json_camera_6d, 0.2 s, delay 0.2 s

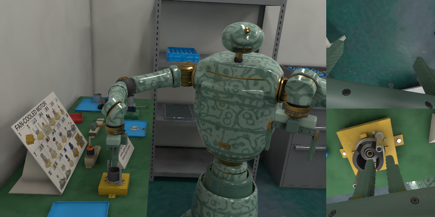R -182 200 1117, -5 94 34, 0 -34 94, 18. L 380 130 894, -5 94 33, 87 21 -45, 110. Base. Camera 672, 5 -94 -33
{"right": {"position": [-0.182, 0.200, 1.117], "rotation": [-0.999, -0.046, -0.018, -0.001, -0.341, 0.940], "gripper": 0.018}, "left": {"position": [0.380, 0.130, 0.894], "rotation": [0.496, -0.268, 0.826, 0.867, 0.205, -0.454], "gripper": 0.110}, "base": [0.000, 0.000, 0.000]}

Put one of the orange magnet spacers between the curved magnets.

{"right": {"position": [-0.183, 0.125, 1.161], "rotation": [-0.996, -0.022, -0.090, -0.077, -0.342, 0.936], "gripper": 0.018}, "left": {"position": [0.380, 0.130, 0.894], "rotation": [0.496, -0.268, 0.826, 0.867, 0.205, -0.454], "gripper": 0.110}, "base": [0.000, 0.000, 0.000]}
